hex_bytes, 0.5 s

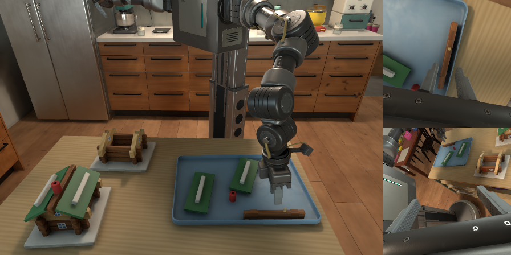R -327 118 1239, 58 59 -55, -81 38 -45, 110. L 228 539 537, 14 99 -1, -2 0 -100, 33. Base. Camera 639, -1 51 86, 100 2 0

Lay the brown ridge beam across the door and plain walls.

8008008008008008000007D67FDA128067FE7E2B41800800800
